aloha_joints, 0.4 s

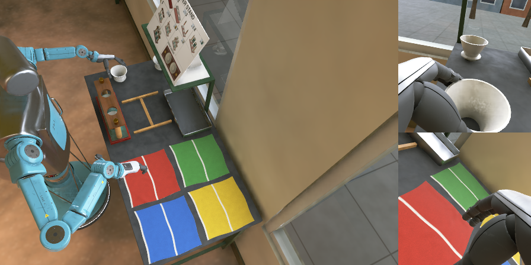R joints 46 78 -54 135 47 -63 52, 404 -287 173, 0 0 -100, 98 18 0, 87, tips 15 -4 124, 21 97 126, 4 97 125. L joints -15 46 11 94 84 -28 20, 448 421 56, 39 -66 -64, -86 -51 0, 96, tips 15 12 123, 21 -105 124, 4 -106 126. Torso joints 359. Base. Camera 405 -844 1500, 23 45 -86, 95 -29 10
[-0.259, 0.794, 0.192, 1.643, 1.462, -0.494, 0.346, 1.00, 0.015, 0.012, 0.123, 0.021, -0.105, 0.124, 0.004, -0.106, 0.126, 0.807, 1.363, -0.938, 2.363, 0.824, -1.095, 0.901, 0.90, 0.015, -0.004, 0.124, 0.021, 0.097, 0.126, 0.004, 0.097, 0.125, 0.359, 0.000, 0.000, 0.000]

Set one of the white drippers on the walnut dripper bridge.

[-0.241, 0.783, 0.169, 1.635, 1.440, -0.486, 0.354, 1.00, 0.015, 0.012, 0.123, 0.021, -0.106, 0.124, 0.004, -0.106, 0.126, 0.806, 1.364, -0.938, 2.363, 0.824, -1.095, 0.901, 0.91, 0.015, -0.004, 0.124, 0.021, 0.098, 0.126, 0.004, 0.097, 0.125, 0.359, 0.000, 0.000, 0.000]
